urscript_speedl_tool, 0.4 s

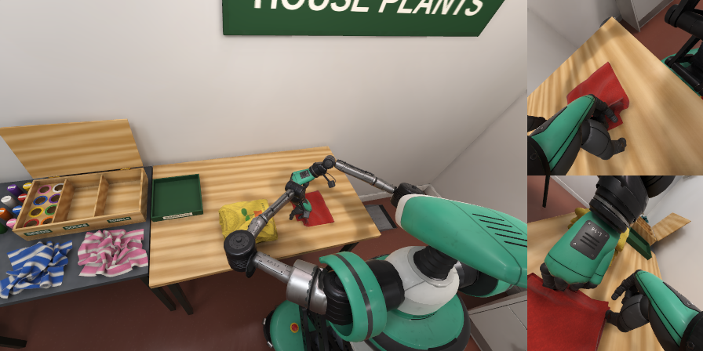R 242 916 674, -9 100 -1, -97 -9 -21, 11, tips 15 28 125, 15 65 126, 7 43 74, -10 41 66, -22 39 60. L 245 950 557, -27 96 -7, -91 -28 -30, 19, tips 15 -23 124, 15 -70 125, 6 -44 74, -10 -40 66, -22 -39 59. Base. Camera 971, 8 76 64, 99 -10 0

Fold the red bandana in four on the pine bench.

speedl(in_tool([0.000, 0.000, 0.000, 0.00, 0.00, 0.00]), a=5) # right
rq_move(226) # right
set_thumb([0.000, 0.000, 0.000]) # right
set_index([0.000, 0.000, 0.000]) # right
set_middle([0.000, 0.000, 0.000]) # right
set_ring([0.000, 0.000, 0.000]) # right
set_little([0.000, 0.000, 0.000]) # right
speedl(in_tool([0.019, 0.001, -0.002, 0.00, 0.00, 0.00]), a=5) # left
rq_move(202) # left
set_thumb([0.000, 0.000, 0.000]) # left
set_index([0.000, 0.000, 0.000]) # left
set_middle([0.000, 0.000, 0.000]) # left
set_ring([0.000, 0.000, 0.000]) # left
set_little([0.000, 0.000, 0.000]) # left
set_base([0.000, 0.000, 0.000])
